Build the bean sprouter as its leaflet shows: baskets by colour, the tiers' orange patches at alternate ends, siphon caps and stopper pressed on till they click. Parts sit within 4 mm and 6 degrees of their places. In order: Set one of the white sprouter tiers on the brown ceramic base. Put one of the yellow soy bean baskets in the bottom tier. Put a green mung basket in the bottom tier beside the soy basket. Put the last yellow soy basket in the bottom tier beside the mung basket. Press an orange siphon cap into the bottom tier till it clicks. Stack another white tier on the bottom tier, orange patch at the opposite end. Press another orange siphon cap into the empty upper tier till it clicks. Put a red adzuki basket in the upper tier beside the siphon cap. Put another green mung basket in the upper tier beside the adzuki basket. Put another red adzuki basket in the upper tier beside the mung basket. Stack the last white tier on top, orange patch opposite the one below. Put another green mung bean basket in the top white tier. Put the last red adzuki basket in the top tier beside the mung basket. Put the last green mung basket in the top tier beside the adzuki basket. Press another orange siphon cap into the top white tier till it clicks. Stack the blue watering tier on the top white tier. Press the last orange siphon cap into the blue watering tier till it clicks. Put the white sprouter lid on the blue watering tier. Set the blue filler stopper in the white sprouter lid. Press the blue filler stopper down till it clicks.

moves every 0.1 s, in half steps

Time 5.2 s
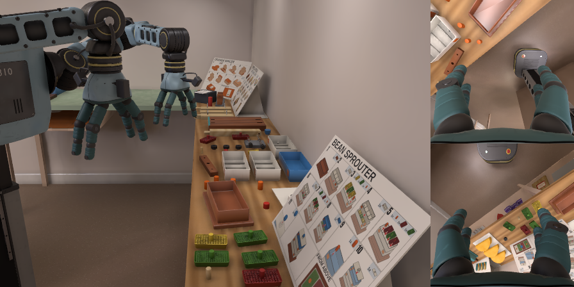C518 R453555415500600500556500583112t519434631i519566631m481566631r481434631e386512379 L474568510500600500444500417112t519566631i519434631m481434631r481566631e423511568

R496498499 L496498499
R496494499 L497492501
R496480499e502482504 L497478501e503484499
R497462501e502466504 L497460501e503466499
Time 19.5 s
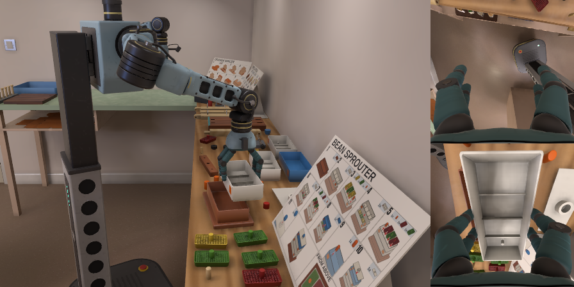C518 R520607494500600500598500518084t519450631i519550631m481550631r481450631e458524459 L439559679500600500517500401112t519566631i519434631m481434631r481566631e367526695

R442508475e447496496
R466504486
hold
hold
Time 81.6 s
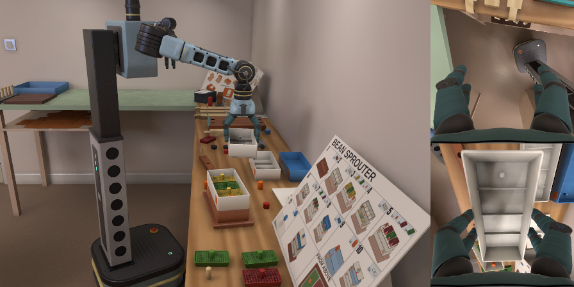C518 R526593541500600501600500500084t519451631i519551631m481551631r481451631e451515541 L438559762500600500517500401112t519566631i519434631m481434631r481566631e367527777

R417496366500488500500
R417494366497488501500
R418494369497486501500
R419494370497486501500
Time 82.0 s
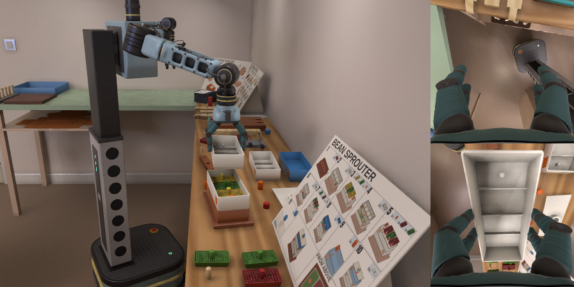C518 R510592514501600501600499510084t519451631i519551631m481551631r481451631e442515541 L438559762500600500517500401112t519566631i519434631m481434631r481566631e367527777

R423496375497488501500
R430498387497488501500
R445510414497490501500
R463520444
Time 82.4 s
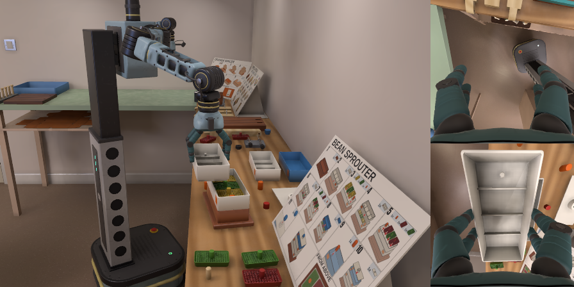C518 R498592493501600501599499517084t519451631i519551631m481551631r481451631e441518541 L438559762500600500517500401112t519566631i519434631m481434631r481566631e367527777

R483518472497496501500
hold
R498500499
hold
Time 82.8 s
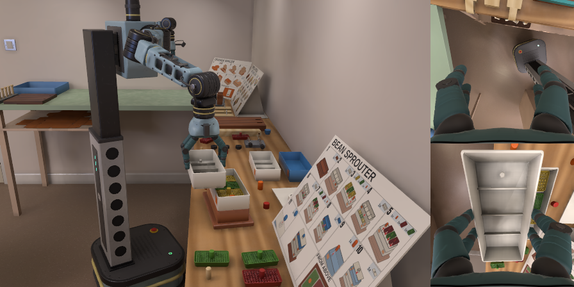C518 R496595489501600500598499519084t519451631i519551631m481551631r481451631e443519541 L438559762500600501517500401112t519566631i519434631m481434631r481566631e367527777

hold
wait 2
R501498503
hold
hold
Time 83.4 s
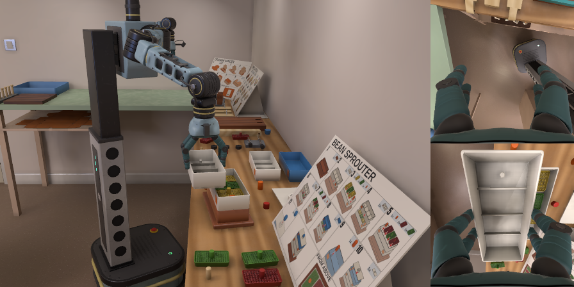C518 R496595489500600500598500519084t519451631i519551631m481551631r481451631e443519541 L438559762500600501517500401112t519566631i519434631m481434631r481566631e367527777

hold
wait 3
R517500504
R535502505
R560506507
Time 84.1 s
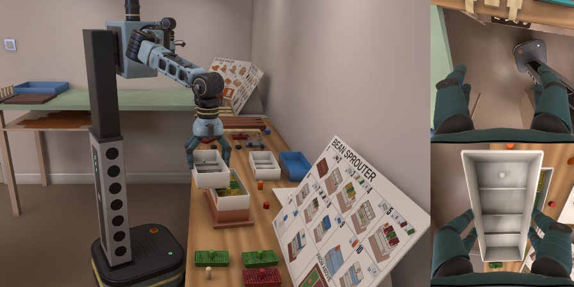C518 R499596490500600500598500519084t519451631i519551631m481551631r481451631e445520541 L438559762500600500517500401112t519566631i519434631m481434631r481566631e367527777

R573508506
R572508505
R557504505500500500500
R534500504
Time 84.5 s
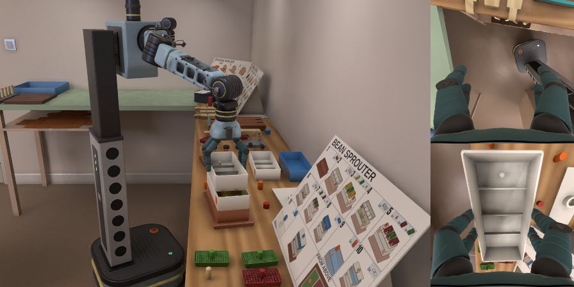C518 R512597491500600501598500519084t519451631i519551631m481551631r481451631e457522542 L439559762500600501517500401112t519566631i519434631m481434631r481566631e367527777

hold
hold
hold
hold
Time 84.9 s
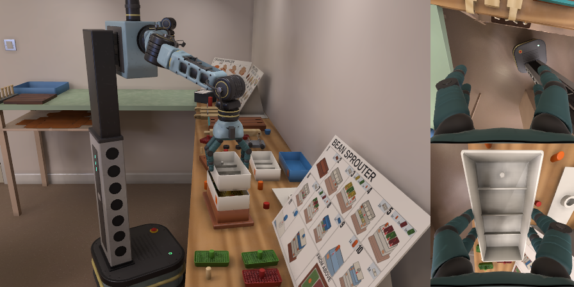C518 R512597491500600501598500519084t519451631i519551631m481551631r481451631e459523542 L438559762500600501517500401112t519566631i519434631m481434631r481566631e367527777

hold
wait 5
R496498502
hold
hold
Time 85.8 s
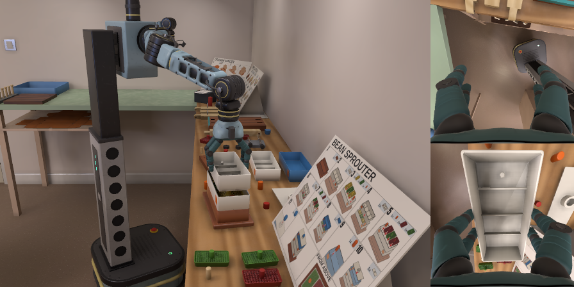C518 R512597491500600501598500519084t519451631i519551631m481551631r481451631e459523542 L438559762500600501517500401112t519566631i519434631m481434631r481566631e367527777

R497498501
hold
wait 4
R497504501
R497514501
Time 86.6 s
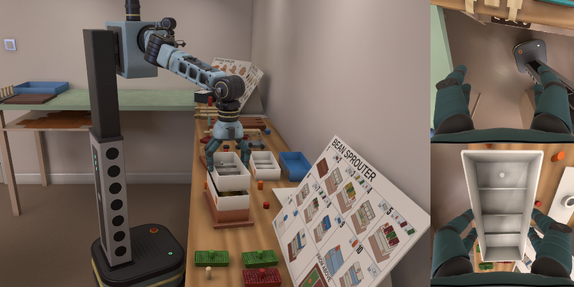C518 R512598491500600501598500519084t519451631i519551631m481551631r481451631e459523542 L438559762500600501517500401112t519566631i519434631m481434631r481566631e367527777

R499520502
R500520500
R500512500497500501500
hold
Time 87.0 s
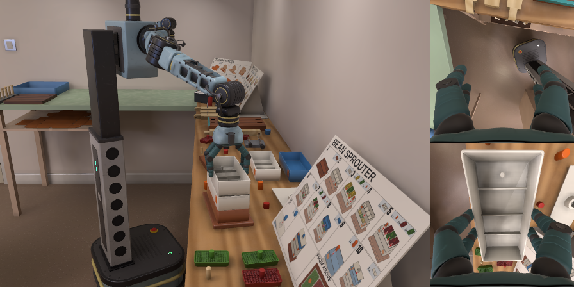C518 R512601491500600500598500519084t519451631i519551631m481551631r481451631e461524543 L438559762500600501517500401112t519566631i519434631m481434631r481566631e367527777

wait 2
R497500501
Rt500514500i500478500m500479500r500520500
R497500501500500500500t500505501i500493501m500493501r500507501
R497498501t500499500i500501500m500501500r500499500
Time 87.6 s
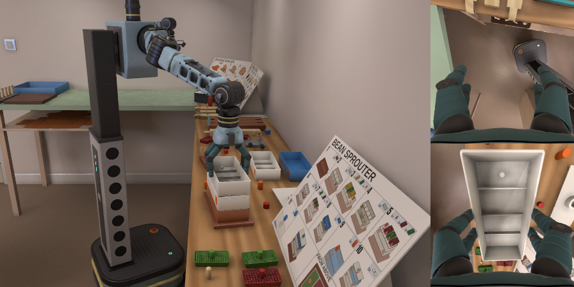C518 R512602491500600500598500519085t519451631i519551631m481551631r481450631e461524543 L438559762500600500517500401112t519566631i519434631m481434631r481566631e367527777

Rt500497500i500503500m500503500r500497500
Rt500495500i500505500m500505500r500495500
Rt500490500i500509500m500509500r500491500
R499494502t500492500i500506500m500506500
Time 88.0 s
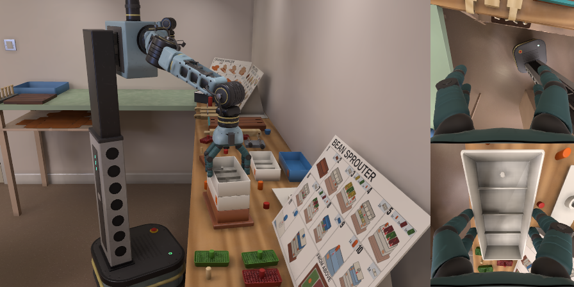C518 R512602491500600500598500519096t519445631i519557631m481557631r481445631e461524543 L438559762500600500517500401112t519566631i519434631m481434631r481566631e367527777

R498470506t500496500i500503500m500503500r500495500
R497446515500498500500t500508500i500492500m500494500r500507500
R496440553500480500500t500513500i500487500m500488500r500512500
R493448592500458500500t500512500i500487500m500488500r500512500
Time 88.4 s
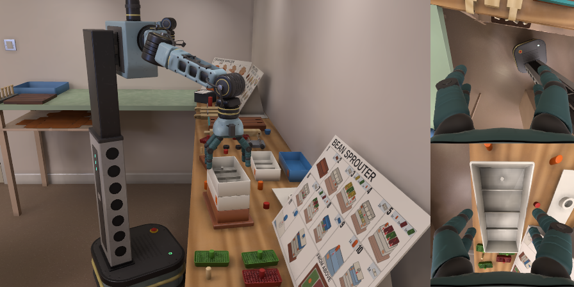C518 R512595494500600500598500522091t519447631i519554631m481555631r481446631e455521542 L438559762500600501517501401112t519566631i519434631m481434631r481566631e367527777

R492458625500438500500t500512500i500488500m500489500r500512500
R491468641502426501500t500513500i500487500m500489500r500512500e418478502
R491486649502420501500t500512500i500487500m500489500r500512500e436484505
R491508644504418501500t500512500i500488500m500489500r500512500e453494504
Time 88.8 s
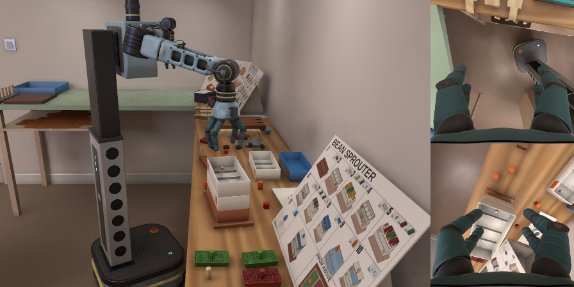C518 R511589514500600498584501554066t519460631i519542631m481544631r481458631e441515541 L438559762500600501517501401112t519566631i519434631m481434631r481566631e367528777

R491550623504418501500t500512500i500488500m500489500r500512500
R493588595504420501500t500512500i500488500m500488500r500512500
R495622557503420502500t500505500i500488500m500488500r500512500
R498632528503424499500t500505500i500495500m500489500r500505500
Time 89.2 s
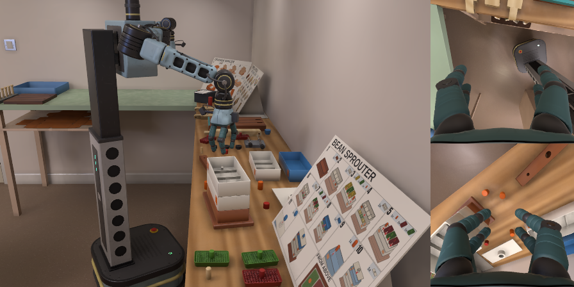C518 R510602535500600499542501591036t519475631i519527631m481530631r481472631e440516541 L438559762500600500517500401112t519566631i519434631m481434631r481566631e367527777

R499616509503434499500i500495500m500494500r500506500e540532498
R498590503501450498500m500497499r500503499
R497552501500470500500t500507498i500489497m500491497r500512497
Rt500503499i500496499m500494499r500505499
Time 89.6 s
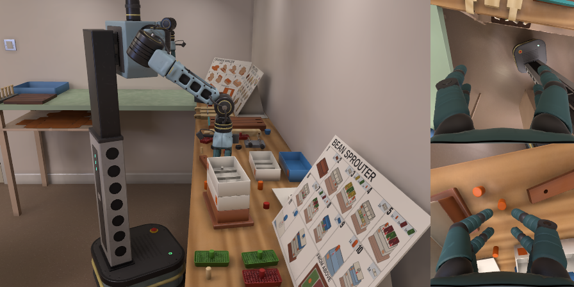C518 R510620536500600500510500600027t519478631i519521631m481523631r481479631e447521541 L438559762500600500517500401112t519566631i519434631m481434631r481566631e367527777

Rt500499500i500501500m500499500r500499500
Rt500497501m500503501
Rr500496501
hold
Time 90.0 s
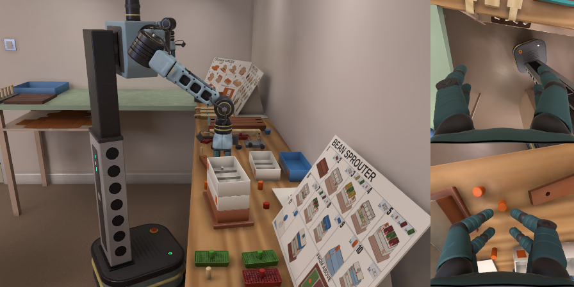C518 R510621536500600500508500600027t519478631i519522631m481522631r481478631e448521541 L438559762500600500517500401112t519566631i519434631m481434631r481566631e367527777

hold
hold
R500500500
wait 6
R496514502501498498500
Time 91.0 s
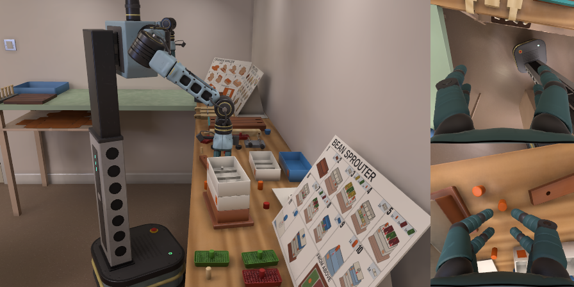C518 R510621536500600500508500600028t519478631i519522631m481522631r481478631e448521541 L438559762500600500517500401112t519566631i519434631m481434631r481566631e367527777

R493528503
R493538503
R494538501t500505500i500496500m500496500r500505500
R497526501
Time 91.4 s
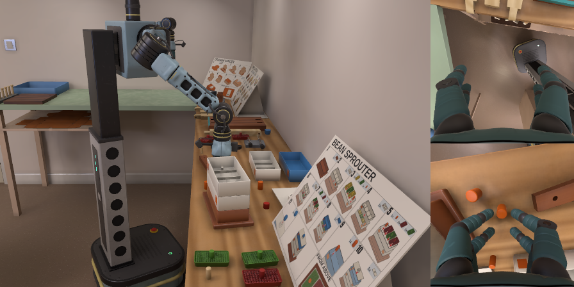C518 R509627536500600501508499600027t519479631i519522631m481521631r481479631e450523541 L438559762500600500517500401112t519566631i519434631m481434631r481566631e367527777

R498512499498500499500m500496500
Rt500505500i500496500m500496500r500505500
Rt500504500i500496500m500496500r500504500
Rt500505500m500496500r500504500
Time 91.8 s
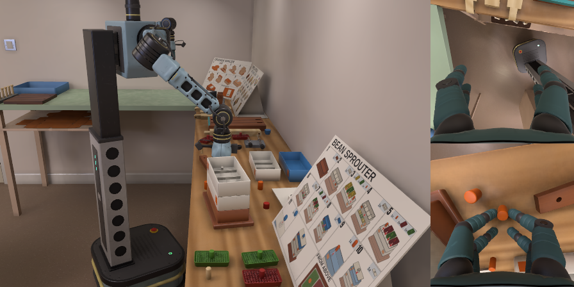C518 R509628536500600500507500600015t519485631i519517631m481516631r481485631e451523541 L438559762500600500517500401112t519566631i519434631m481434631r481566631e367527777

Rt499500500i500501500m500496500r500505500
Rt500499500m500496500
Rm500496500r500504500
Rm500496500r500505500
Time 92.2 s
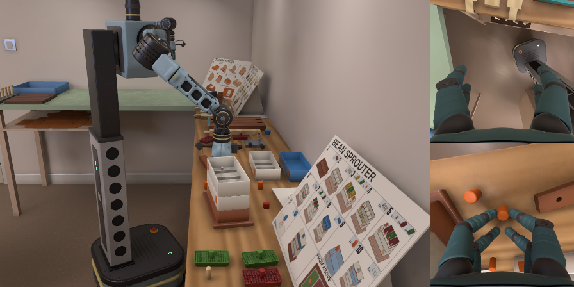C518 R509628536500600500508500600017t519485631i519518631m481512631r481489631e451523541 L438559762500600500517500401112t519566631i519434631m481434631r481566631e367527777

Rm500496500
Rm500496500r500505500
Rm500498500r500504500
Rt500504499i500495499m500497499r500504499
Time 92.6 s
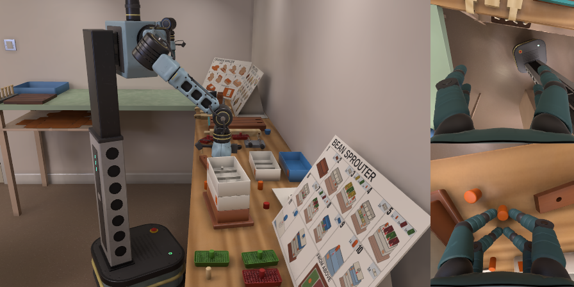C518 R509628536500600500508500600017t519485631i519518631m481508631r481494631e451523541 L438559762500600500517500401112t519566631i519434631m481434631r481566631e367527777

Rt500505500i500496500m500496500r500502500
Rt500505500
Rt500502499i500497499m500497499r500504498
Rt500504498i500491497m500493496r500509496
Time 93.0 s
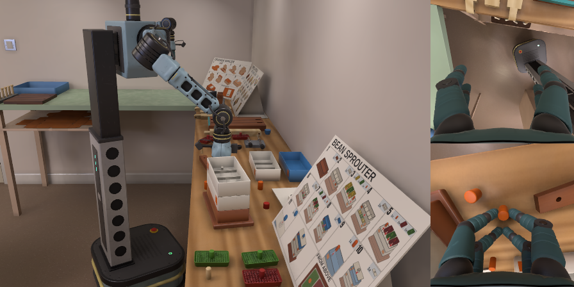C518 R509628536500600500508500600014t519487631i519517631m481507631r481494631e451523541 L438559762500600500517500401112t519566631i519434631m481434631r481566631e367527777

R499496502500502500500t500506497i500488495m500490494r500513494
R499472502500516500500t500506497
R499442502500532500500t500507497i500488496m500489495r500512494
R497410501500548500500i500489496e451476498
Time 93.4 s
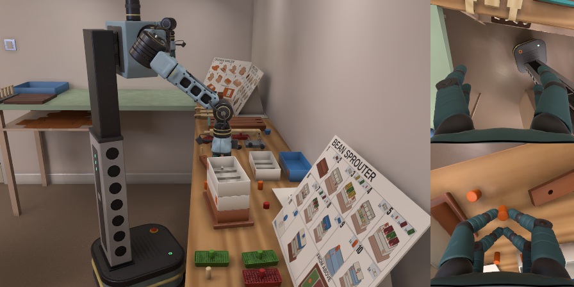C518 R509622537500600500519500598012t519487631i519516631m481507630r481496631e449522541 L438559762500600501517500401112t519566631i519434631m481434631r481566631e367527777

R497390498500558500500e445476499
R497380493500566500500e447474503 Le500496500
R497380486500568500500e453474504
R499388463502570501500 Le500500500
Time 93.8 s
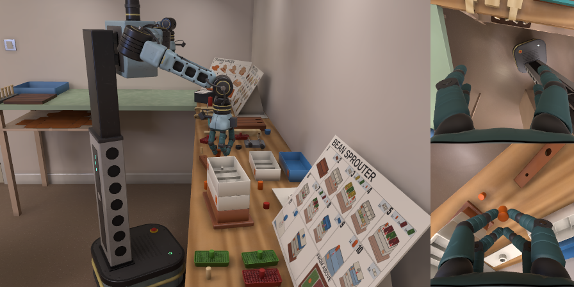C518 R509601535501600499556500583012t519487630i519516631m481507631r481496631e439517541 L438559762500600500517500401112t519566631i519434631m481434631r481566631e367527777

R499398434502572501500
R499420402502576501500
R499442381500576500500
R499466381500570500500
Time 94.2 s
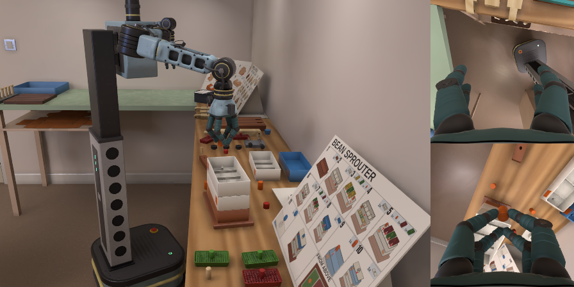C518 R509588518500600500587499550012t519487630i519516631m481507631r481496631e438516542 L438559762500600500517500401112t519566631i519434631m481434631r481566631e367527777

R500488393500562500500
R500514425500552500500
R499532451497542501500
R499530477497526501500
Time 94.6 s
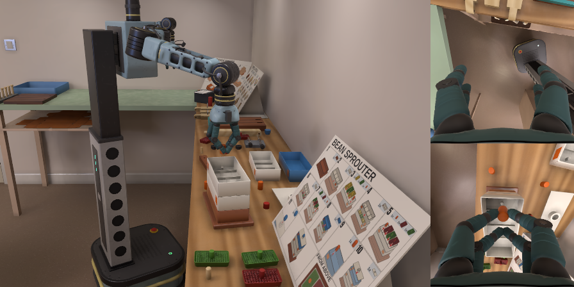C518 R510591505500600501598500522012t519487630i519516631m481507631r481496631e445517541 L438559762500600500517500401112t519566631i519434631m481434631r481566631e367527777

hold
hold
hold
R497498501498500499500
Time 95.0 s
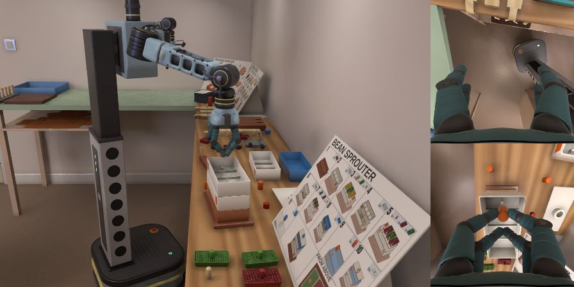C518 R510592504500600500598500519012t519487630i519516631m481507631r481496631e445518541 L438559762500600500517500401112t519566631i519434631m481434631r481566631e367527777

hold
hold
hold
R496502502
R495506504
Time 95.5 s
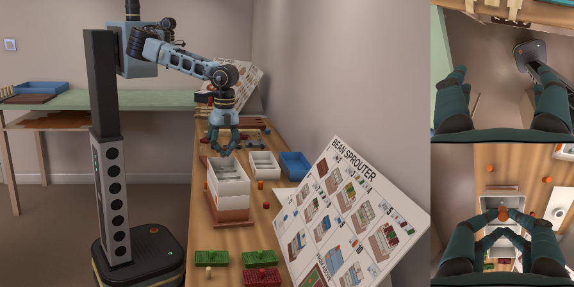C518 R510592505500600500598500519012t519487630i519516631m481507631r481496631e445518541 L438559762500600500517500401112t519566631i519434631m481434631r481566631e367527777

R495524504502502501500
R496540502
R499544502
R499540502
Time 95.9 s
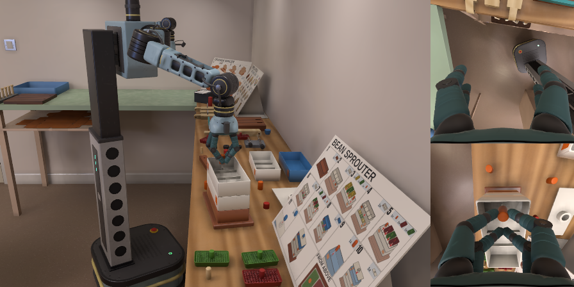C518 R509598505500600501598500518012t519487630i519516631m481507631r481496631e446519541 L438559762500600500517500401112t519566631i519434631m481434631r481566631e367527777

R499532502
R497526501
hold
R497506501
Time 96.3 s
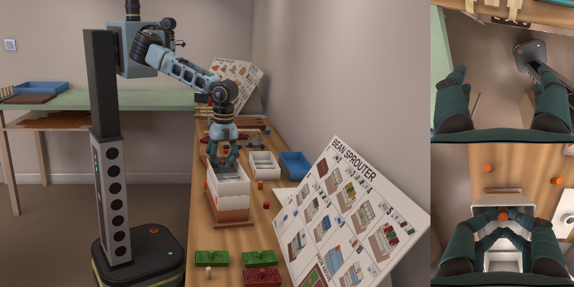C518 R509603505500600501598500518012t519487630i519516631m481507631r481496631e448521541 L438559762500600500517500401112t519566631i519434631m481434631r481566631e367527777

hold
hold
hold
Rt500508497i500486495m500487494r500514493
R500502500t500512495i500480491m500481490r500520489
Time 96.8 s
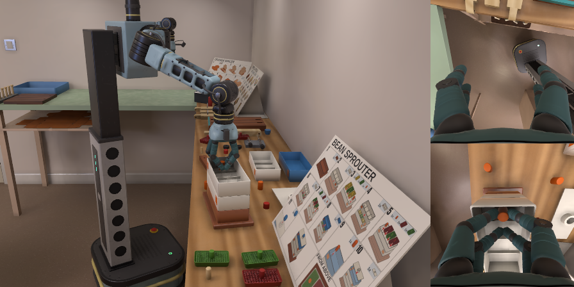C518 R509603505500600501598500518012t519487630i519515630m481507630r481496631e448521541 L438559762500600500517500401112t519566631i519434631m481434631r481566631e367527777

R500506500m500480490
R500510500498500499500t500513495i500480491
R499512502m500480489
R500514500
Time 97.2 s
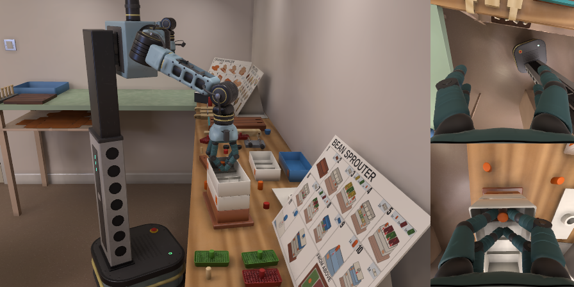C518 R509604505500600500598500518011t519488630i519515630m481507631r481496631e448521541 L438559762500600500517500401112t519566631i519434631m481434631r481566631e367527777

R501516498
R501516498
hold
R499502497
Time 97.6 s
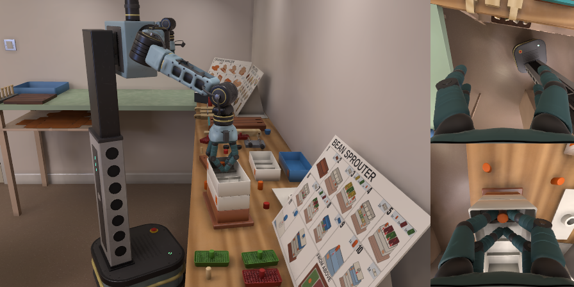C518 R509604505501600500598499518010t519488630i519514630m481507631r481496631e449522541 L438560762500600500517500401112t519566631i519434631m481434631r481566631e367527777

hold
hold
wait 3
R498502499t500506498i500490497m500490496r500511495
R498500499t500501500i500501500m500499500r500499500
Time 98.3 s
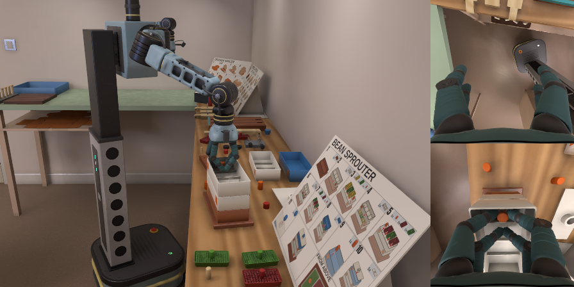C518 R509604505500600500598500518011t519487631i519515630m481507631r481496631e448521541 L438559762500600500517500401112t519566631i519434631m481434631r481566631e367527777

Rt500498500i500502500m500502500r500498500
Rt500496500i500504500m500504500r500496500
Rt500490500i500509500m500513500r500486500
R500496500t500489500i500511500m500513500r500485500
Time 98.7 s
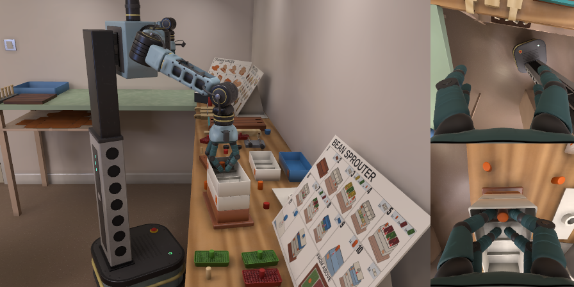C518 R509604505500600500598500518024t519481631i519521630m481514631r481488631e448521541 L438559762500600500517500401112t519566631i519434631m481434631r481566631e367527777

R499470502t500495500i500507500
R498442503i500502501
R499418512i500499501
R502410528t500503501i500496501m500498500r500501500
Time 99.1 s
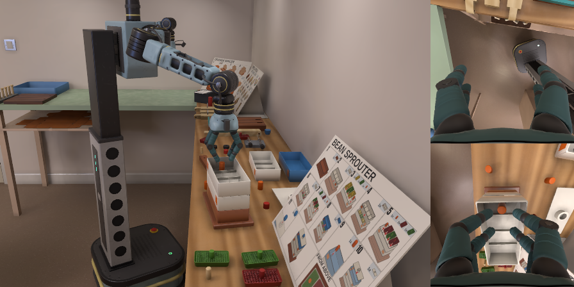C518 R510594506500600500598500518030t519478631i519524631m481521631r481479631e445518541 L438559762500600501517501401112t519566631i519434631m481434631r481566631e367527777

R510438567498500499500t500503500i500495500r500502500
R515476605498502499500t500501500i500498500r500503500
R520508634498502496500t500506498i500491497m500490497r500510497
R522520648498504496500t500501500i500498500m500499500r500501500e489492502
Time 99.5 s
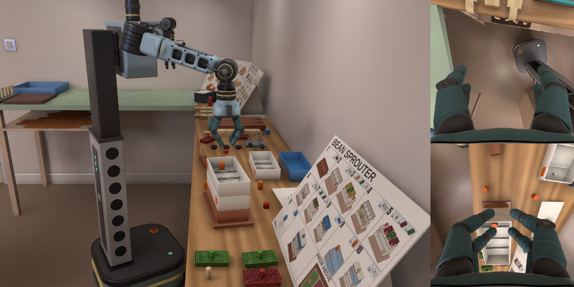C518 R513590524502600497599499517020t519482630i519519630m481516630r481484630e440514542 L438559762500600501517501401112t519566631i519434631m481434631r481566631e367527777

R523522651499504494500m500501500r500499500
R522522653501504496500
R522522653501504496500e531504497
R522524653499504494500e546510497
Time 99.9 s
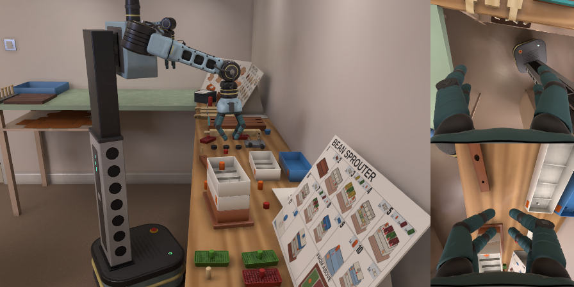C518 R516594551504600495599496514022t519481631i519519631m481518631r481482631e442513542 L438559762500600501517500401112t519566631i519434631m481434631r481566631e367528777

R523524651499504494500e562512498
R523524651499504494500e577512501
R521524650498504496500e589520505
R521524650498502496500
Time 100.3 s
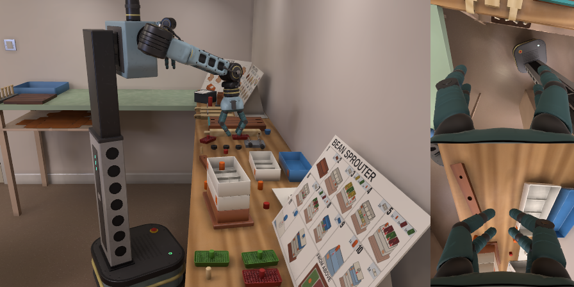C518 R521599578507600493599494512022t519481631i519519631m481519631r481481631e455515542 L438559762500600501517500401112t519566631i519434631m481434631r481566631e367527777

R522522648499502494500
R521522650499504494500
R521522650499504494500
R521522650498504496500
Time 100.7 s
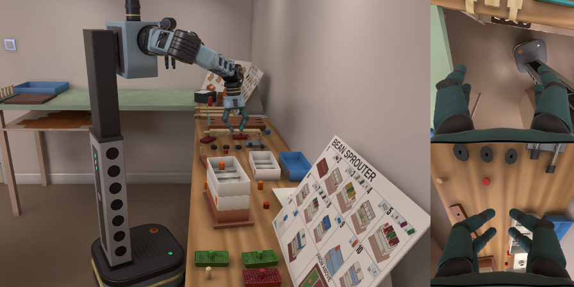C518 R525603604510599491599491510022t519481631i519519631m481519631r481481631e477520548 L438559762500600501517500401112t519566631i519434631m481434631r481566631e367527777

R522522648498504496500
R521522647499504494500
R521522647497504493500e610528616
R521522647497502493500
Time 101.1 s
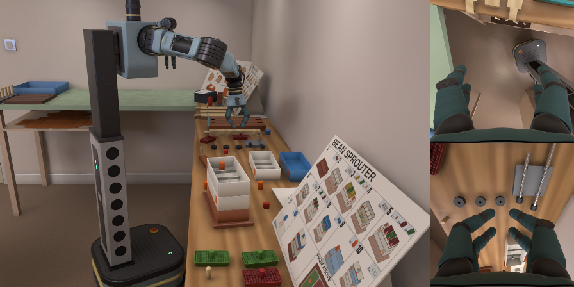C518 R529607631512599488599489507022t519481631i519519631m481519631r481481631e499526566 L438559762500600501517501401112t519566631i519434631m481434631r481566631e367527777

R522520646497502493500
R520522637499502494500
R516526615498502496500
R511532587499502497500
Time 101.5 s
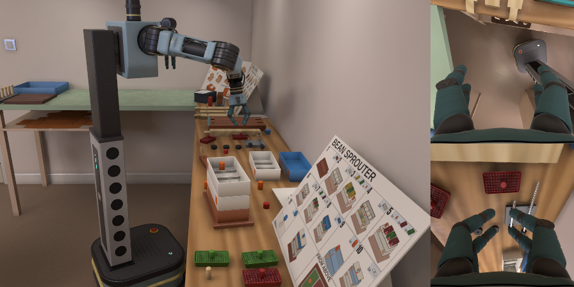C518 R532612654514598485599487506022t519481631i519519631m481519631r481481631e511531589 L438560762500600500517500401112t519566631i519434631m481434631r481566631e367527777

R507542553501502496500
R505548528
R502536508e502514526
R502518501501500498500
